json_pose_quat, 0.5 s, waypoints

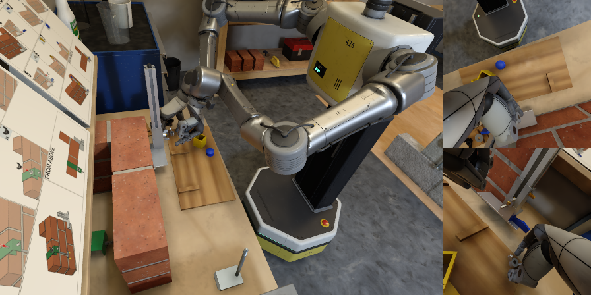R 660 -167 26, 1 0 -100, 98 19 1, 18, tips 15 27 134, 17 75 135, 7 47 80, -11 44 71. L 667 6 126, 79 24 -56, 53 18 83, 0, tips 23 -48 87, 19 -51 134, 6 -47 81, -11 -43 71. Base. Camera 774 637 732, -28 -66 -70, -95 31 9
{"right": {"position": [0.660, -0.167, 0.026], "rotation": [0.005, 0.634, 0.773, 0.005], "gripper": 0.018, "thumb": [0.015, 0.027, 0.134], "index": [0.017, 0.075, 0.135], "middle": [0.007, 0.047, 0.080], "ring": [-0.011, 0.044, 0.071]}, "left": {"position": [0.667, 0.006, 0.126], "rotation": [0.283, 0.518, 0.714, 0.375], "gripper": 0.000, "thumb": [0.023, -0.048, 0.087], "index": [0.019, -0.051, 0.134], "middle": [0.006, -0.047, 0.081], "ring": [-0.011, -0.043, 0.071]}, "base": [0.000, 0.000, 0.000]}

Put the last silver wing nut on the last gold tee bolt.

{"right": {"position": [0.659, -0.168, 0.024], "rotation": [0.006, 0.635, 0.773, 0.006], "gripper": 0.013, "thumb": [0.016, 0.031, 0.134], "index": [0.017, 0.071, 0.135]}, "left": {"position": [0.667, 0.005, 0.126], "rotation": [0.284, 0.518, 0.714, 0.376], "thumb": [0.023, -0.047, 0.087], "index": [0.019, -0.052, 0.134]}, "base": [0.000, 0.001, 0.000]}
